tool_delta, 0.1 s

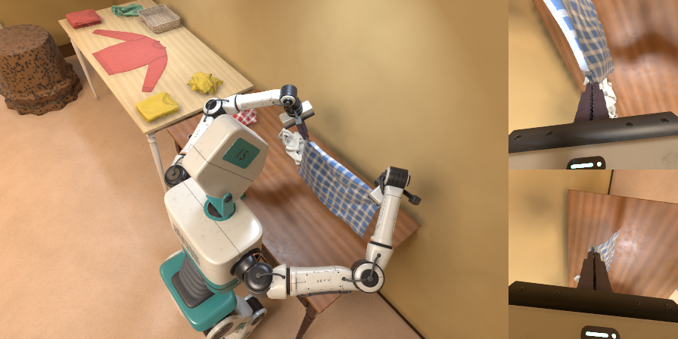R 501 1004 714, 19 91 37, -75 38 -54, 2. L 252 1003 1031, 38 91 13, -87 41 -28, 2. Base. Camera 2118, 3 77 64, 100 -3 0

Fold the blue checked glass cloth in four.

R507492511502500500498 L493495511502499500498 B500500500
